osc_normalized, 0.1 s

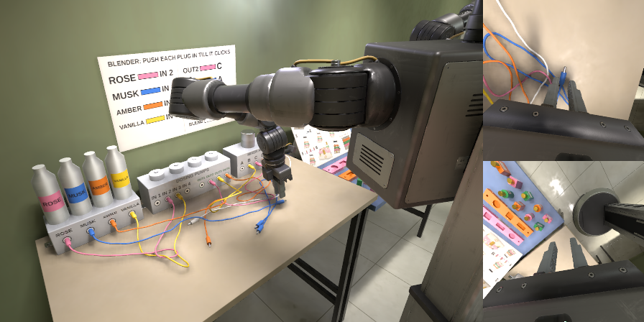R 373 -169 249, 0 0 -100, -100 -2 0, 26. L 389 242 51, 5 -18 -98, -96 -28 0, 18. Camera -394 518 590, 88 -16 -45, -19 -98 -2

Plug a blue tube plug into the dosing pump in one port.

[0.000, 0.000, 0.000, 0.000, 0.000, 0.000, 0.52, 0.005, -0.016, -0.063, 0.011, -0.007, -0.015, 0.67]
